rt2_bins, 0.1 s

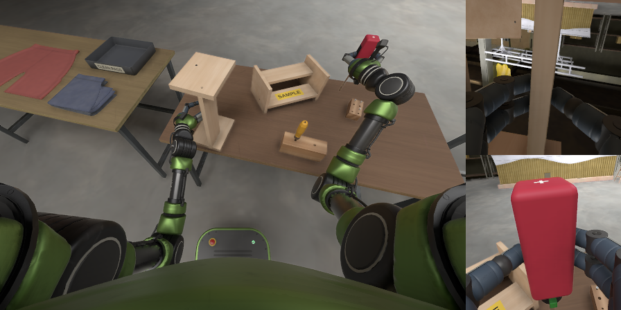R 728 -473 340, 92 -36 -15, -37 -93 2, 35, tips 0 -23 143, 12 29 147, -12 29 148. L 661 137 168, 88 -47 0, 47 88 1, 12, tips 0 14 144, 12 -16 146, -12 -16 146. Base. Head 0 60. Camera 101 -1 700, 49 0 -87, 0 -100 0

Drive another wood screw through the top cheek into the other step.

0 130 111 119 130 128 122 214 128 128 128 128 128 128 128 128 128 128 128 128 128 128 128 255 128 128 128 128 128 128 128 128 128 128 128 128 128 128
